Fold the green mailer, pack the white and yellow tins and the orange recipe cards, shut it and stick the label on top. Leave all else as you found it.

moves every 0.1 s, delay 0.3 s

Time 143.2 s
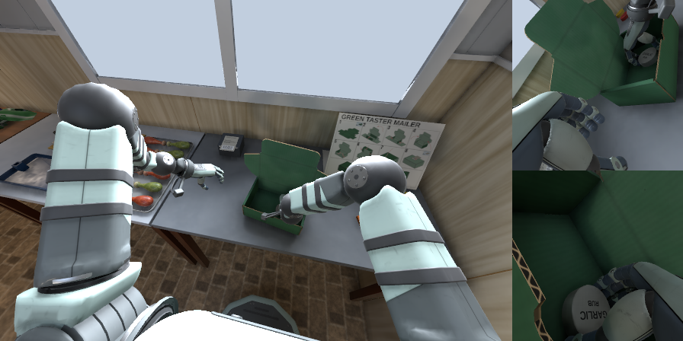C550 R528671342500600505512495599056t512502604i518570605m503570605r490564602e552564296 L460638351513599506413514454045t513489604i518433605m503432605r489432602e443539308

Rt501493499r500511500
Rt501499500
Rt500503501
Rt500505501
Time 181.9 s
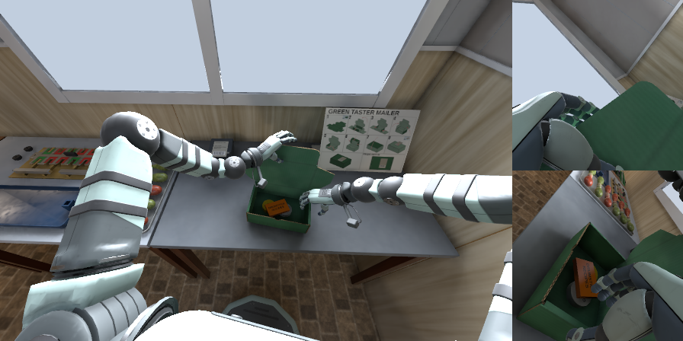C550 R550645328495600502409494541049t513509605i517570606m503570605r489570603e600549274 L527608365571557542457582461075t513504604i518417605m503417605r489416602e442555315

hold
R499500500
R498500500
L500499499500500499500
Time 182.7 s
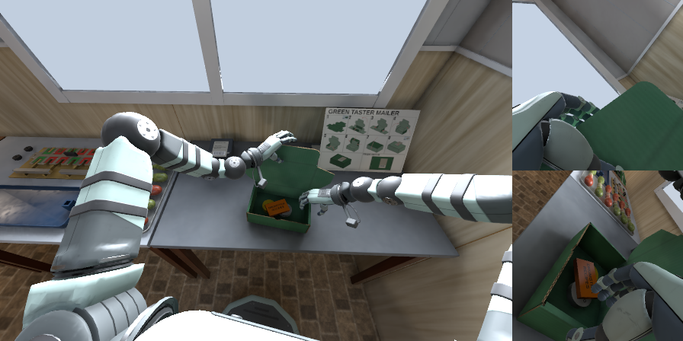C550 R549645328495600502409494542049t513509605i517570606m503570605r489570603e599549274 L527608365571556542458582461075t513504604i518417605m503417605r489416602e442555315

R499532500
R499540499501499500500
R500540499e498534512
R500535499 L499500498
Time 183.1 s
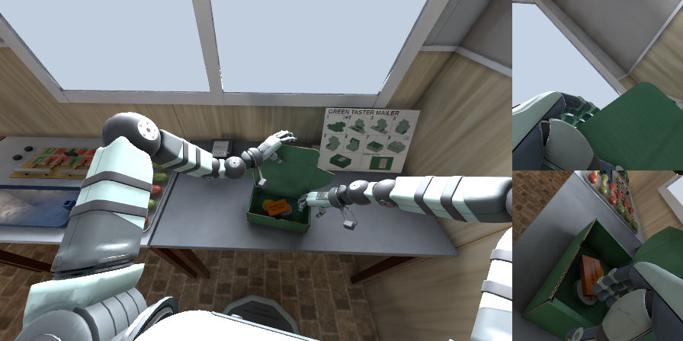C550 R549651328496600502409495541049t513509605i517570606m503570606r489570603e599552276 L527608365571556542458582461075t513504604i518417605m503417605r489416602e442555315

R500527498 L498503497
R499519498 L497507494
R499512499 L495506484
R500508499 L493504473
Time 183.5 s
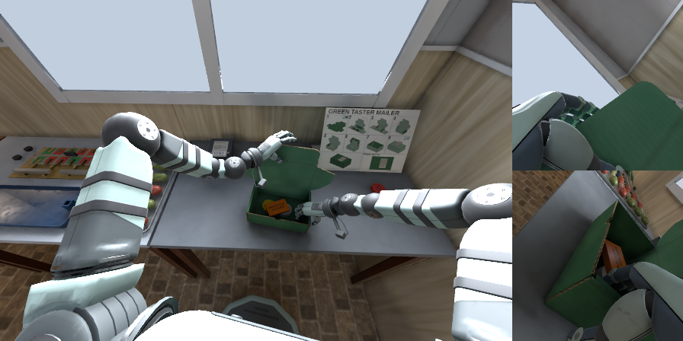C550 R549668328495600502409495540049t513509605i517570606m503570605r489570603e597565281 L527608364571556542458582461075t513504604i518417605m503417605r489416602e442555315

Rm500501500 L492503465500499500500
L492506462
R501505499 L492509465e490513502
L493510468e483522502
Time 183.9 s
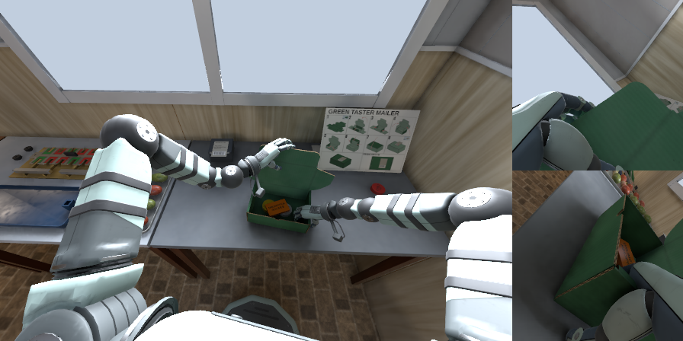C550 R549672329495600503408494540048t513509605i517570606m504569605r489570603e597570283 L525610357571556542458582461075t513504604i518417605m503417605r489416602e441556316

Rm500501500 L495509475e481525501
Rt499501499 L496509482e484523500
Ri500500499 L498509490i499503501e489518500
L499509496e493514500
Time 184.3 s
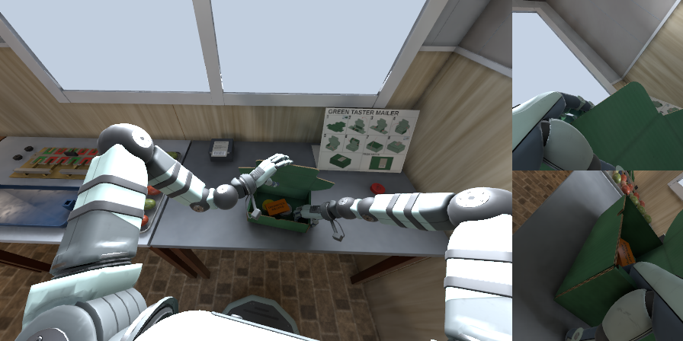C550 R549672329495600503408494540049t513508605i518570606m504569605r489570603e597570284 L522614342571556543458582460075t513504604i518415605m503417605r489416602e436562317

L500510501e496512500
Rm499501501 L501511503i500505501e499512500
L501514505i500504501e501512501
Rt499501501i500500501 L501518506i500504501
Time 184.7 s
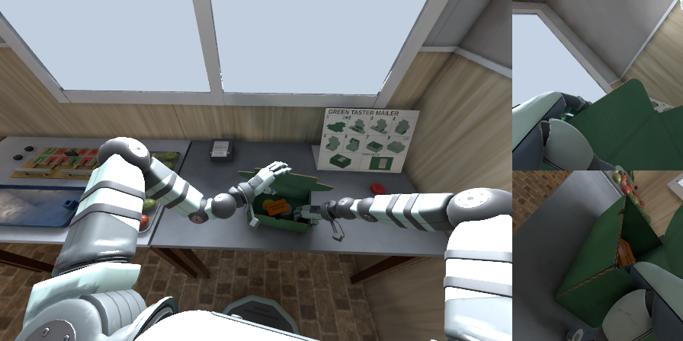C549 R549672329495600503408494540049t513509604i518570605m504570605r489570603e597570284 L521618338571556543458582461076t513504604i517415605m503417605r489416602e430570317

L502524509
Rm500501501 L503529513i499505501
L503529514i499506502
L503528512i500509502
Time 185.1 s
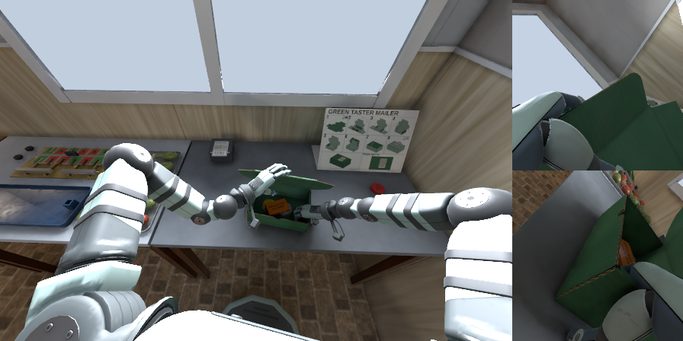C549 R549672330495600504409494540049t512509604i518570605m503570605r489570603e597570285 L522622340571556543459583462076t513504604i518415605m503417605r489416602e430575318

L502520508m500505501r500504501
R501501498 L501510502i500504501m500507502r500508502
R501483499i500501500 L499497492i500498500m500510502r500512503e494495499
R501462499 L497485483i500496499m500511501r499514503e482492496
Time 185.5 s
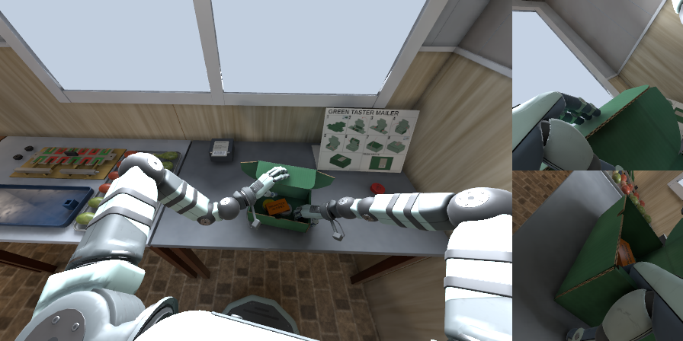C549 R549672330495600503408494540048t513509605i518569605m503570605r489570603e597570284 L522631345572555544459583462076t513504604i518421606m503411604r490408600e434583318

R501450499500501500500t501499500 L492477473498500502500i500496499m500510501r499513502e479487495
R502449497501503501500m500499500 L485475468498499504500r499510501e478482494
R508460496503508503500 L475483481496498508500r500503500
R514472496505512505500 L468496497493497512500m499500500r500496500
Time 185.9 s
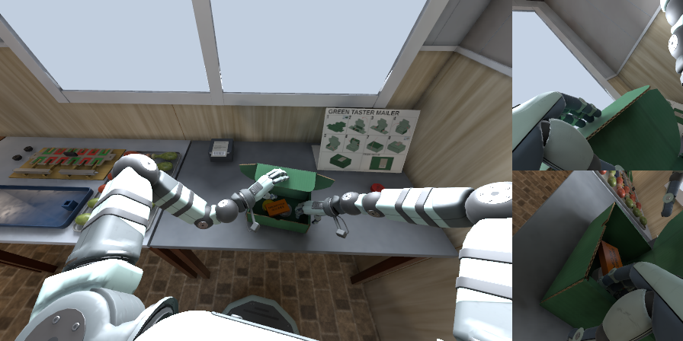C550 R549662328495600503409495540049t512509605i518570605m503571606r489570603e597563281 L521628339571556543458582461073t513504604i518419606m504418605r490417602e430582316

R517483496506514505500 L466504508493497514500m500498500r500494499
R518488497506515505500 L464507512493497515500m500498500
R518491496506515506500e523507473 L461507514493497515500m500498500
R518491496506515506500 L459507515493499514500m499500499
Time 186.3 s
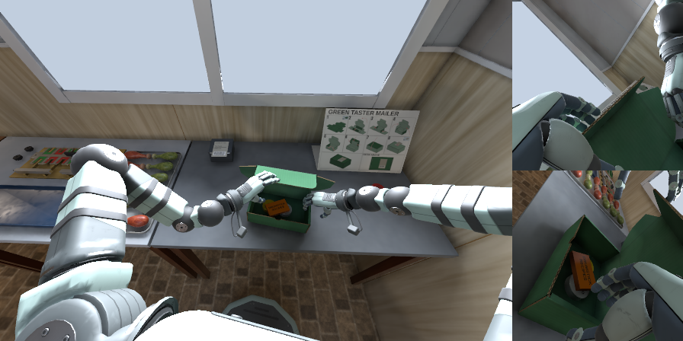C550 R554646328491599510417486554049t513509605i518570605m503570606r489570603e607552269 L507624335559570540447571453073t513504604i518417606m503420606r489419603e416567311

R517491496506515505500 L458508517494503512500
R516491496506515505500 L457508520495507511500
R516492497506515505500 L458508522496511509500m500501500
R517492496506515505500 L460506523497514506500
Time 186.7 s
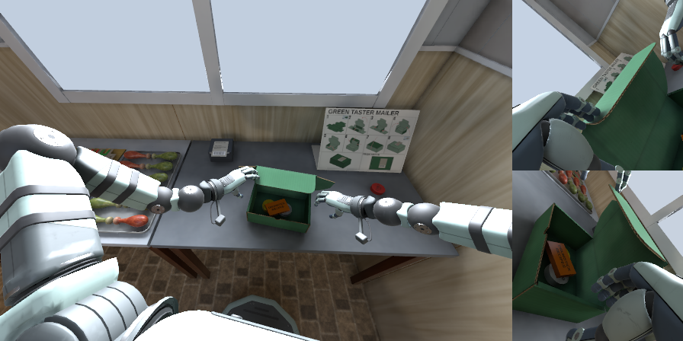C550 R562641327486596522433474570049t513509605i518570605m503570606r489570603e616554257 L489627342543584533435554447075t513504604i518416605m503416605r489417602e408550301

R517491496507515505500 L461505522497515504500
R517491496507515506500 L464505520498515504500
R517492495506515506500 L479503511499509502500
R516492496506514505500 L493500503500503501500
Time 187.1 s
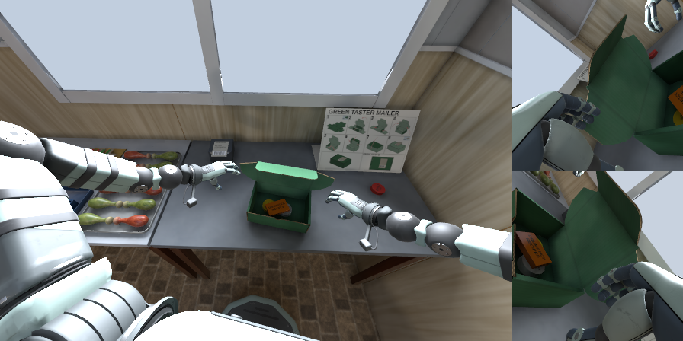C550 R570637326485592535453462580049t513509605i518570605m503570606r489570603e622559245 L471630351539590521421544458074t513504604i518417606m503418605r489417602e405547297

R510495497504509503500 L500499499
R504498498
hold
hold
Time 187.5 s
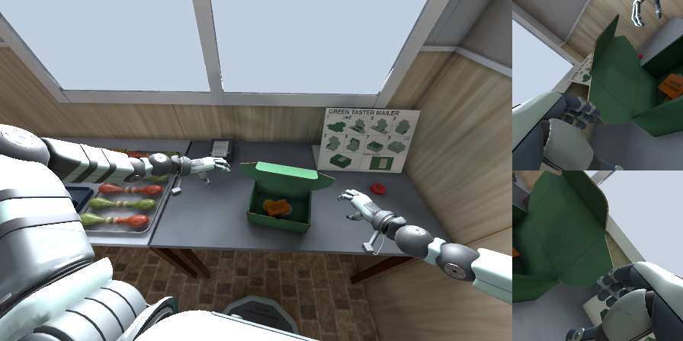C550 R576634325485588545471453584049t513509605i518570605m503570606r489570603e625563237 L465631354539591517417542464074t513504604i518417606m503418605r489417602e405549297

hold
hold
R500499498 L501499498
hold
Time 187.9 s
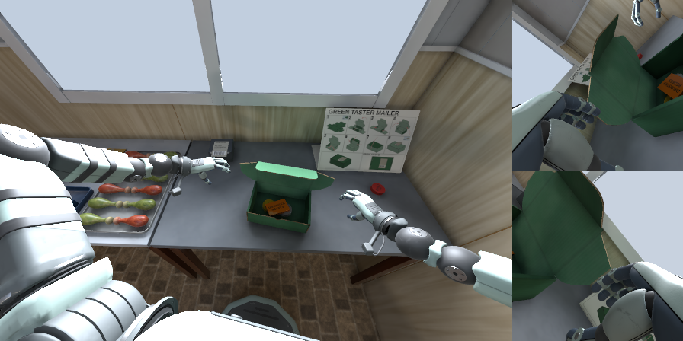C550 R577634325486588545473453584049t513509605i518570605m503570606r489570603e626564236 L465631354539591517417542464074t513504604i518417606m503418605r489417602e405549297

R500499498
hold
L500499499
hold
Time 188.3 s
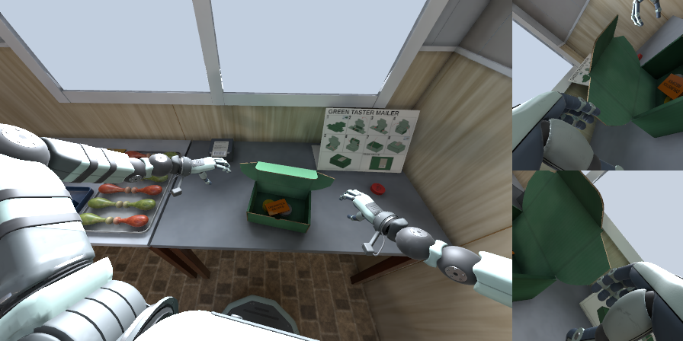C550 R577634325486588545473453584049t513509605i518570605m503570606r489570603e626564236 L466631354539591517417542464074t513504604i518417606m503418605r489417602e405549298

R500497503501502500500t500496500i500503500m500504500r500504500 L502498502501496499500t500498500i500501500m500501500r501502500
R501494511503506500500t500493500i500507500m500507500r500507500 L505497507502490497500t500493501i500502500m500502500
R501493517504509500500t500490500i500510500m500510500r500510500 L507496510504485496500t500498500i500500499
R501493519505509500500 L508496511504483496500i500501500
R502492519505509500500 L508496511504483496500
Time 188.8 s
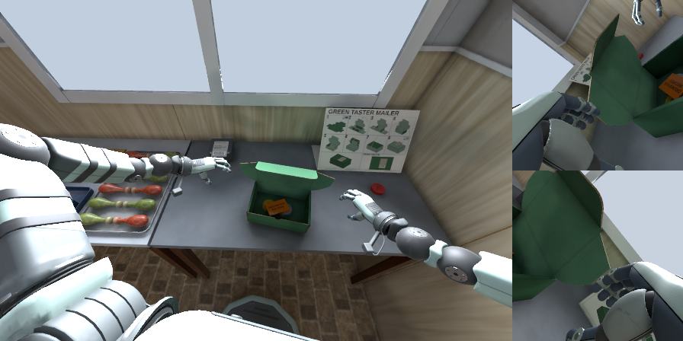C550 R577633326487588546475452584052t513507605i518572606m503572606r489572603e625564238 L467631355539590520419543461073t513503604i518418606m503418605r489418602e405549298

R503491518505510501500 L508496510504483497500
R502491518505510501500 L508496510504483497500
R501492518505509500500 L508495510504483496500
R501492519505509500500 L508495511504483496500
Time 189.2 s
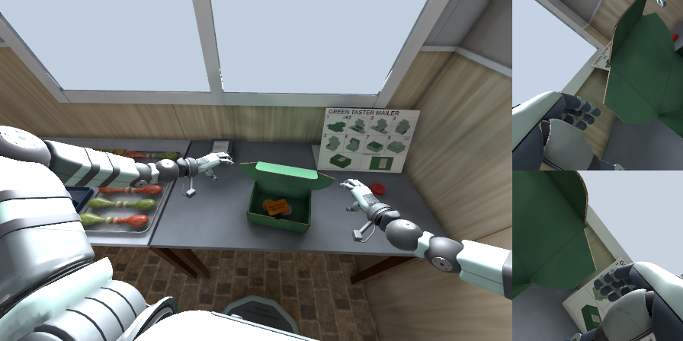C550 R578631334492585553485447583069t513498605i518580606m503580606r489581603e623563244 L470629360538587532431550447070t513502604i518419605m503419605r490419602e405550298

R501492519505509500500 L508496511504483496500
R501492521505509500500 L509496512505483497500
R500492524504508500500e489502521 L511495514504483497500
R498492527503506500500 L516494520504485497500
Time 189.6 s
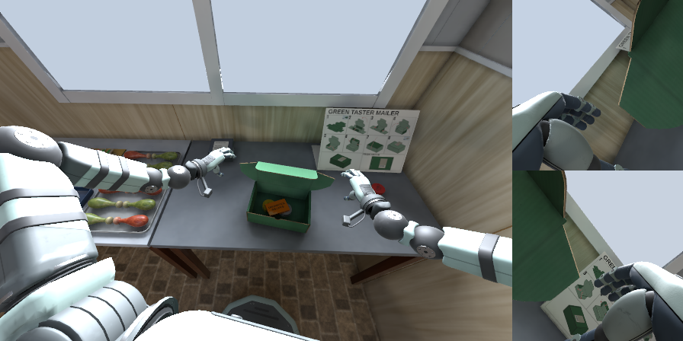C550 R578627343499580559497441580070t513498605i518581606m503580606r489581603e620563253 L473628366532583546450556434070t513502604i518419606m503419605r490419602e407552300

R496493528502503500500 L522493528503488497500
R496495521501501500500 L520494525502492498500
R498498509 L510496512
R499498500
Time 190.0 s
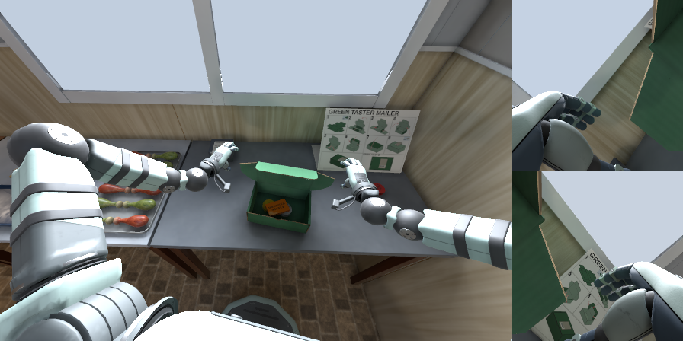C550 R579624354506577564507436577070t513498605i518581606m503580606r489581603e616563262 L478626373523578558470563428070t513502604i518419606m503419605r490419602e415554307

hold
hold
hold
hold
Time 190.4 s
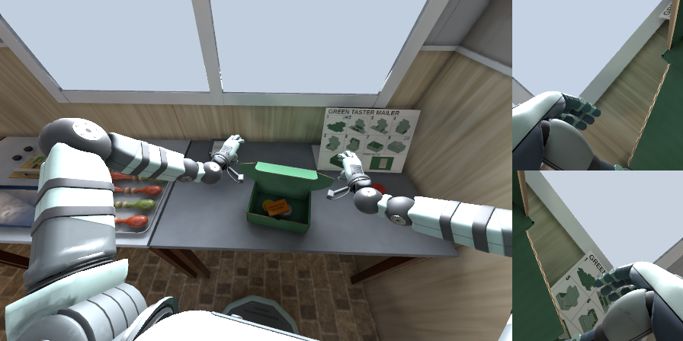C550 R577623360507576564508436576070t513498605i518581606m503580606r489581603e613562265 L483624380520577561476564427070t513502604i518419606m503419605r490419602e421554309

R500501500 L499501500
hold
hold
R500499499
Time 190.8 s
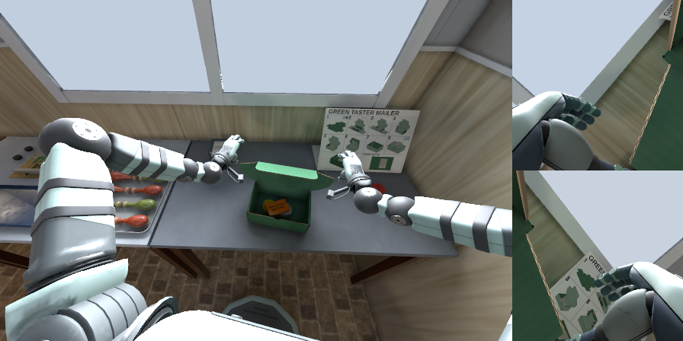C550 R577623360507576564508435576070t513498605i518581606m503580606r489581603e613562265 L483624380520577561476564427070t513502604i518419606m503419605r490419602e421554309

hold
R499499499 L501499499
R494499500 L505499498
R489499501 L510500496
R489500501 L510500496e505504503
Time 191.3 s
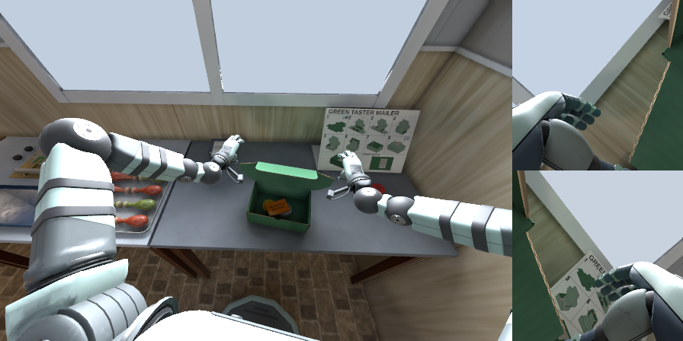C550 R577623360507576564508435576070t513498605i518581606m503580606r489581603e613562265 L483624380520577561476564427070t513502604i518419606m503419605r490419602e421554310

R492500500 L507499497
R493500498 L505499496
R493500494 L505500492
R492501488 L503501486
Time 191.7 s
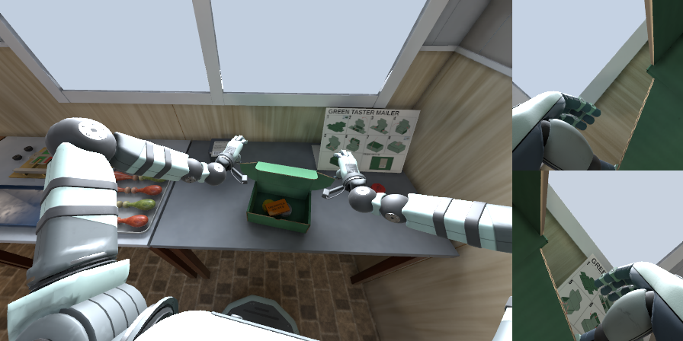C550 R574623361507576564508436576070t513498605i518581606m503580606r489581603e611562267 L487624380520577561476564427070t513502604i518419606m503419605r490419602e423555310

R491502484 L501502481
R490503482499499500500 L502503479499501500500
R489503482497498501500 L503503479497503500500
R488503485496496502500 L505503482495504500500t500501501
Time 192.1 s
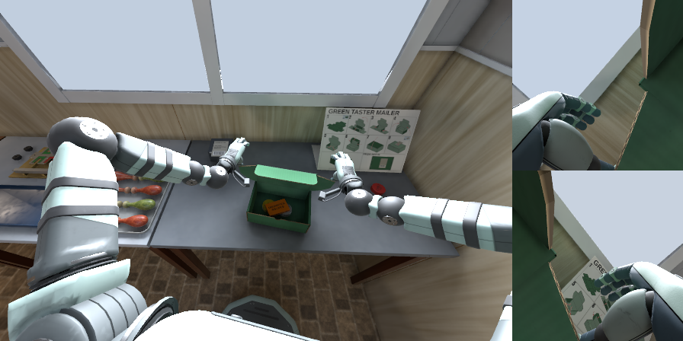C550 R570623357507576564508435576070t513498605i518581606m503580606r489581603e610562268 L488625374520577561476564427070t512502604i518419606m503419605r490419602e423554310

R487503489495495502500 L507503485494505500500
R485503493493494502500t500499500 L510503488493506501500
R483503496491493503500 L513503489492507501500t501500500
R482502498491493504500e497497503 L515503490491507501500
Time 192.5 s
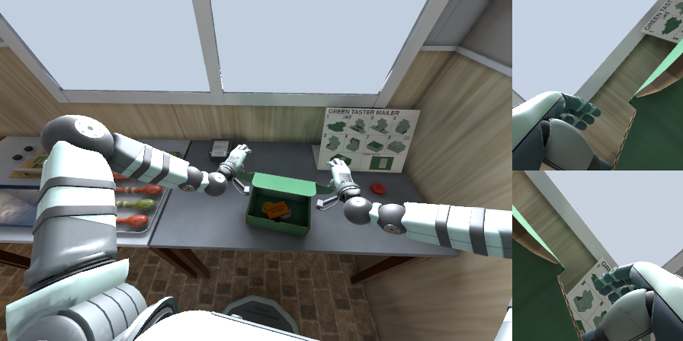C550 R565625351503579561506439579070t513498605i518581606m503580606r489581603e611561267 L490626368523580556473560425070t512502605i518419606m503419605r490419602e423553310

R482502500491493503500t500499499e495497505 L516502492490507501500t501500499e504496501
R483503501491493503500e492494508 L517502494490508501500
R484502502491493503500e490493509 L515502495491507501500
R490500501e493495506 L509501496495504501500
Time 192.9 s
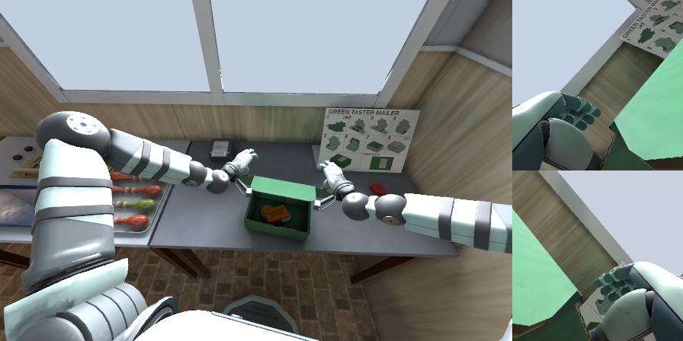C550 R558627350493586550500450587070t512498605i518581606m503580606r489581603e611560267 L497629363527586543464550421070t512502605i518419606m503419605r490419602e423551309

R496499499498499500500e497499503 Lt500501500
hold
Rt500500501
Lt500501500
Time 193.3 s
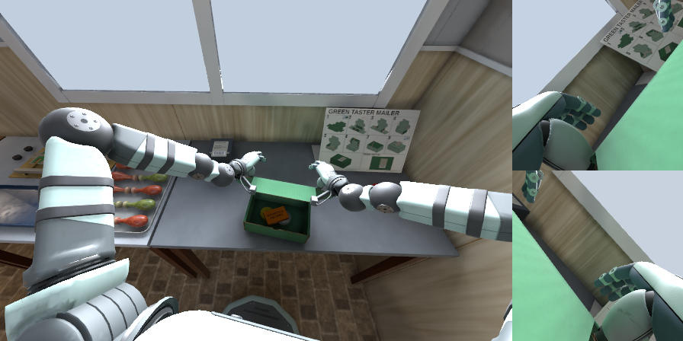C550 R552628350487591540494459591071t512498604i518581606m503580606r489581603e608557269 L502630361528591531457541420070t513502604i518419606m503419605r490419602e426549309

Rt501500501
L500499499
R499499499 L500498499
hold
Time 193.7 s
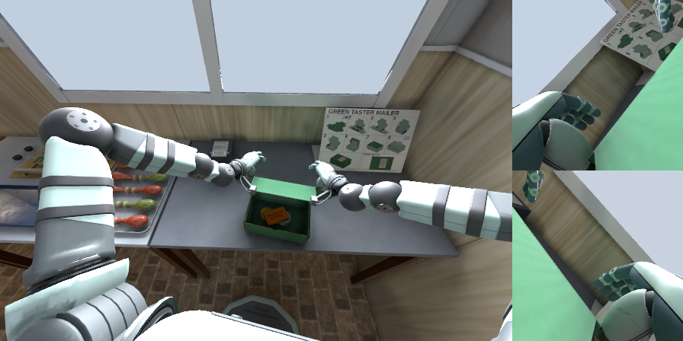C550 R552628350487591540494460591071t512497605i518581606m503580606r489581603e608557269 L502629361528591531457541420070t513502605i518419606m503419605r490419602e425549310

hold
Rt500500499
hold
R503496503t499500499 L498497504
R509493509t499499499 L495493512
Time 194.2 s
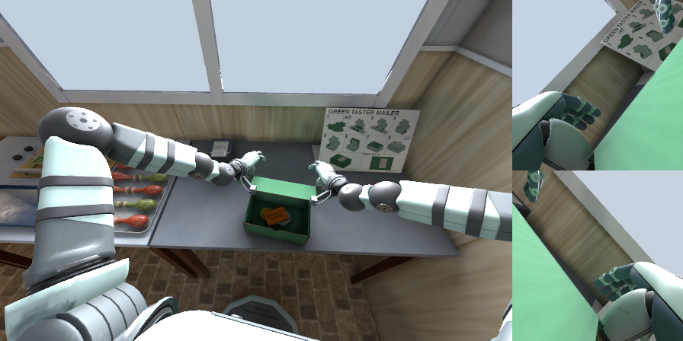C550 R552628350487591540494459591070t513498605i518581606m503580606r489581603e608557269 L502629361528591531457541420070t512502605i518419606m503419605r490419602e425549309

R521492512501500500500 L486492520
R535493510t500499500 L472494524
R540495506504502499500 L466496522504498499500
R533497503510504498500 L470497516510495498500
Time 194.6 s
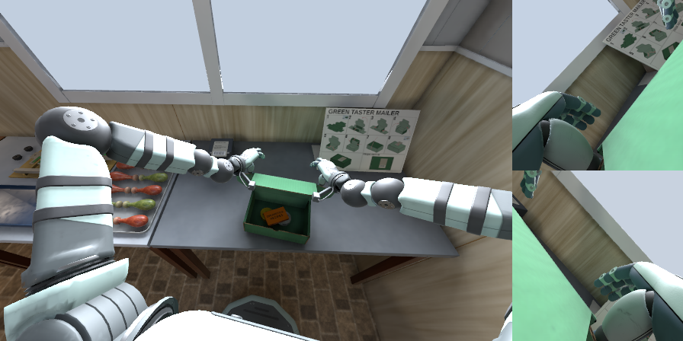C550 R555626353487591540494459591070t512498604i518581606m503580606r489581603e608557269 L501627365528591531457541420071t513503605i518419606m503419605r490419602e425549309

R524499501514506497500 L477498511514493497500
R517500500515508496500 L483499508516493497500
R514500501516508496500 L486500506516492497500
R513500501516507496500e501523505 L487500506516492497500
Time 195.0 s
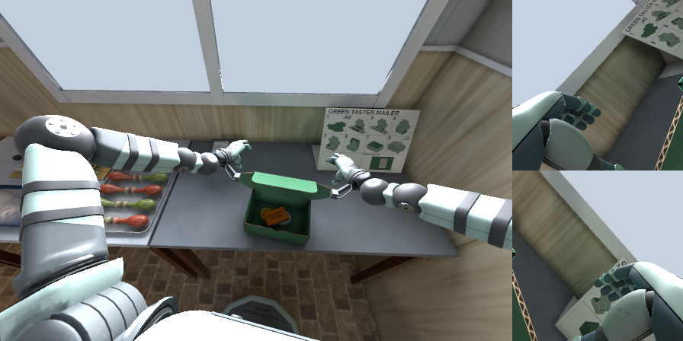C550 R571624357492585552497448585071t512497604i518581606m503580606r489581603e615561262 L487626375528585544463552423071t513503605i518419606m503419605r490419602e416553307

R513500500515507496500 L488500506516492497500
R512499500515508497500 L489500506516492497500
R509499500512506498500 L491500503512494497500
R504499500507503498500 L495500501
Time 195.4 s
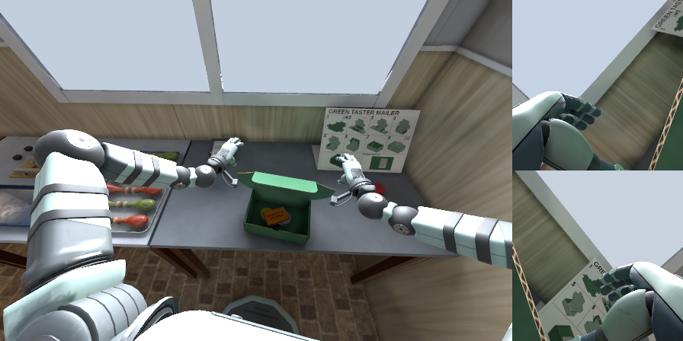C550 R577624358503573568502432573071t512497604i518581606m503580606r489581603e616567262 L481625378525573563472568432071t513503605i518419606m503419605r490419602e415560308

R500498499
hold
hold
hold
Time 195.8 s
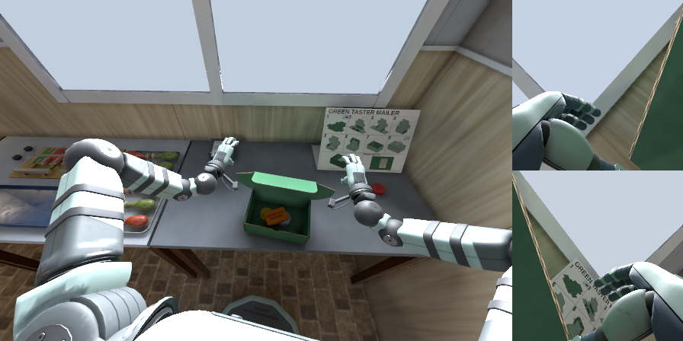C550 R581624358510563577505422563071t512497604i518581606m503580606r489581603e614574266 L478625380523563574479577440071t513503605i518419606m503419605r490419602e419568311

B499500500
B491502499
L499499498 B478504497
B470505495
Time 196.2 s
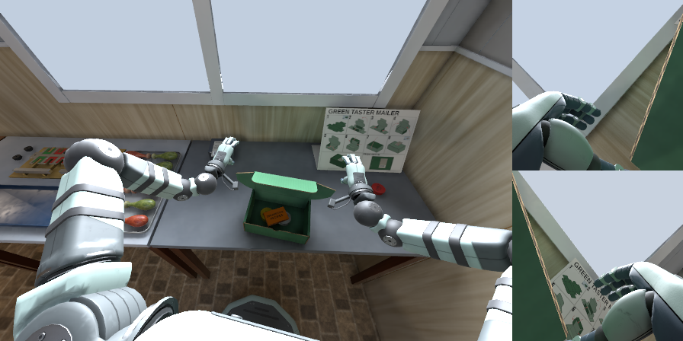C550 R581624358510563577505422562071t512497604i518581606m503580606r489581603e614574266 L478625380523563574479578440071t513503605i518419606m503419605r490419602e419568312

B473504496
B485502498
hold
hold
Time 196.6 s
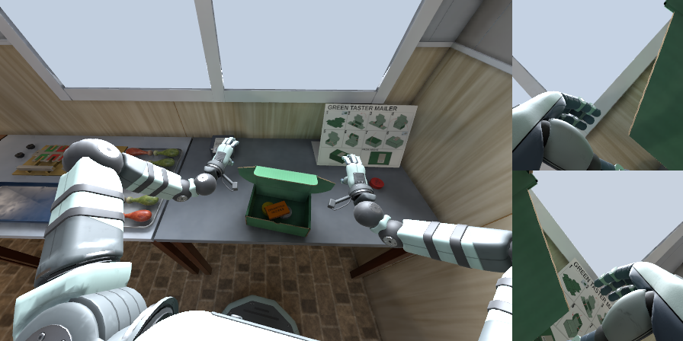C549 R581623358510562578505422562071t512497604i518581606m503580606r489581603e614574267 L478625380523563574479578441071t513503605i518419606m503419605r490419602e419567313

hold
hold
hold
hold
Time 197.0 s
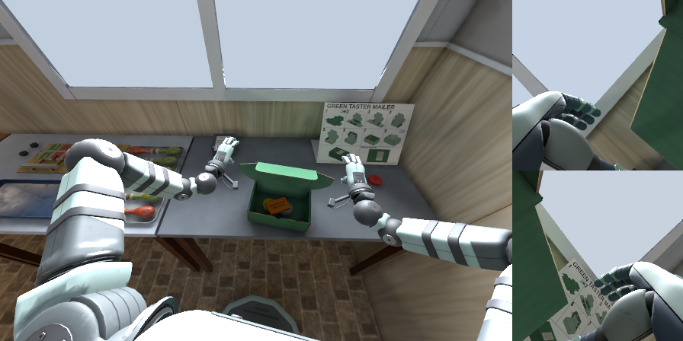C550 R581625358510563577505422563071t512497604i518581606m503580606r489581603e613574265 L478626380523564574479577440071t513503605i518419606m503419605r490419602e418568310

hold
hold
hold
R492502496 L506502490501499500500
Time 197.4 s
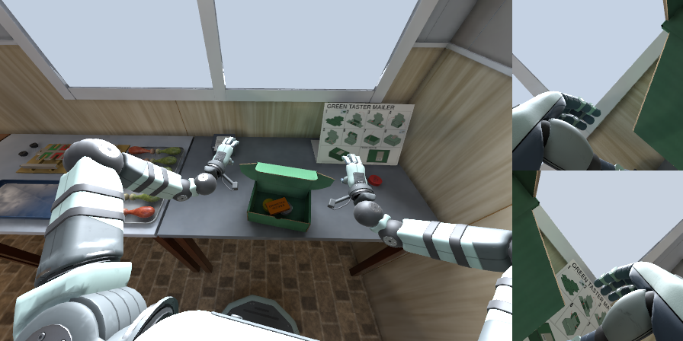C549 R581623358510562578505422562071t512497604i518581606m503580606r489581603e614574267 L478625380523563574479578441071t513503605i518419606m503419605r490419602e419568312

R485503492501499500500 L512503481
R484502495 L514503484
R486501499 L513501492
R488500500 L510500496
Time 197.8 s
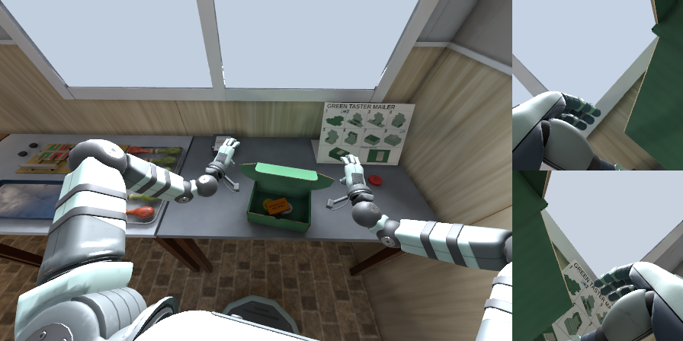C550 R578624357510562577505422562071t512497604i518581606m503580606r489581603e613575267 L480626378522563575479578441071t513503605i518419606m503419605r490419602e420568312

R491500499 L507500496
R493500496 L505500493
R492501492 L504500490
R491501489 L504501487t502500500
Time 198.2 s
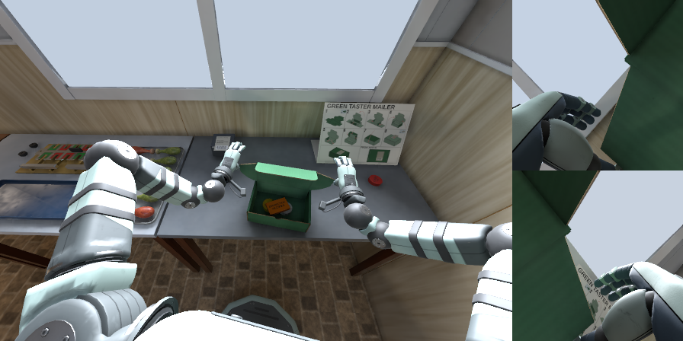C550 R573625357509562578504422562071t512497604i518581606m503580606r489581603e610577271 L485627375522563575479578441071t512503605i518419606m503419605r490419602e425571314

R490501488500500501500t505500501 L504502485t504499500e501512502
R489502487498499501500 L505502484498501500500t507499501e493511499
R488501488496498501500t509501501 L506501485497502500500t509499501e489508497
R491500492t510502501 L505500489498502499500t511499501e493505499
